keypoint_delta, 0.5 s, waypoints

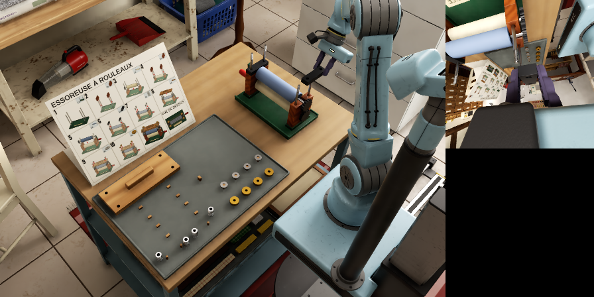R 304 925 1069, -37 87 -33, 67 0 -74, 25. Base. Camera 1168, 0 78 62, 100 0 0

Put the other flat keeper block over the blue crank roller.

R479517506517500479483500517 B500500500
